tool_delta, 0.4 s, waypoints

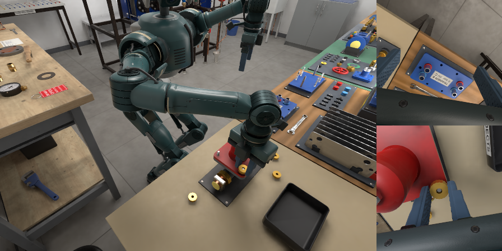R 162 451 326, 1 100 0, 64 0 -77, 26. L 238 333 760, 0 100 0, 43 0 90, 110. Base. Camera 1354, 1 67 74, 100 -1 0

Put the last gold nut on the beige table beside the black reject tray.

R500500500499499386474 L500500500 B500500500
